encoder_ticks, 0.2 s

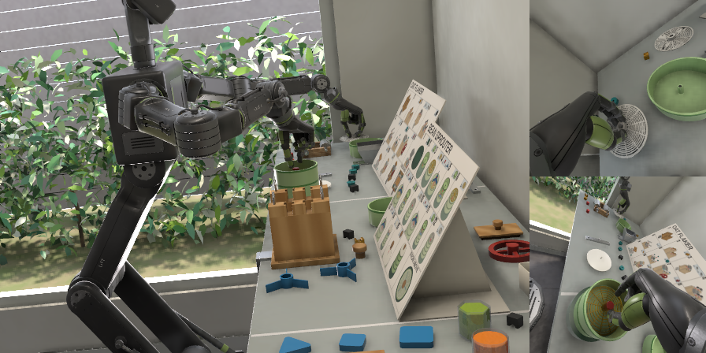R joints 78 57 -77 122 83 -59 5, 412 -122 143, 0 0 -100, 50 87 0, 17, tips 15 25 125, 15 69 125, 6 43 74, -10 41 66, -21 40 59. L joints 61 55 -52 47 72 -52 -5, 604 561 49, -1 0 -100, -98 -17 1, 10, tips 15 -33 124, 24 -58 126, 6 -58 125, -9 -40 61, -21 -39 55. Torso joints 447. Base. Camera 487 -1898 583, -9 96 -26, 99 6 -13
2937,2700,1169,3440,2996,1382,2101,17,15,25,125,15,69,125,6,43,74,-10,41,66,-21,40,59,2745,2674,1454,2578,2867,1458,1996,10,15,-33,124,24,-58,126,6,-58,125,-9,-40,61,-21,-39,55,447,0,0,2048

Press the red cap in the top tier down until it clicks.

2938,2700,1169,3440,2996,1382,2101,16,15,24,125,15,69,125,6,44,74,-10,41,66,-22,40,59,2768,2729,1417,2717,2860,1412,2085,0,17,-44,121,22,-51,123,6,-52,122,-9,-40,58,-21,-39,54,447,0,0,2048
